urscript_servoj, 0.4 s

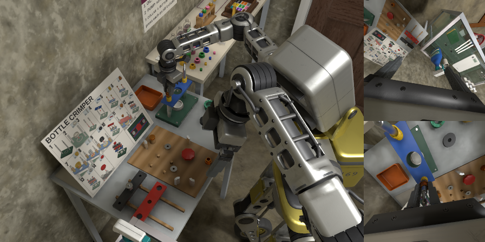R joints 89 76 -98 94 89 -81 -25, 418 -435 959, 0 0 -100, -69 73 0, 19. L joints -19 147 73 101 136 -97 64, 316 119 1349, 29 -1 -96, 0 100 -1, 110. Torso joints 464. Base. Camera 386 533 1953, -1 -63 -78, -100 3 0
servoj([1.5497, 1.3255, -1.7084, 1.6453, 1.5535, -1.4130, -0.4375]) # right
rq_move(211) # right
servoj([-0.3262, 2.5600, 1.2781, 1.7678, 2.3789, -1.6874, 1.1233]) # left
rq_move(0) # left
set_torso([0.464])
set_base([0.000, 0.000, 0.0000])

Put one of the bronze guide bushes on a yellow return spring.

servoj([1.5267, 1.3201, -1.7150, 1.6374, 1.5467, -1.3830, -0.4389]) # right
rq_move(234) # right
servoj([-0.3268, 2.5610, 1.2779, 1.7670, 2.3787, -1.6872, 1.1231]) # left
set_base([0.000, 0.000, 0.0001])
